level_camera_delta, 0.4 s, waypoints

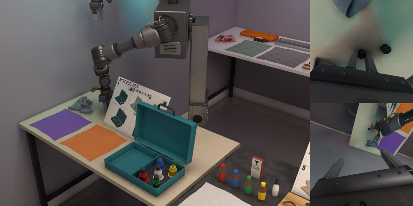R -360 679 2370, 0 100 0, -15 0 -99, 110. L -329 1211 2196, 0 100 0, 39 0 92, 22. Base. Camera 1230, -1 47 88, 100 2 0

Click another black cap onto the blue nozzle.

L500346501500500500478
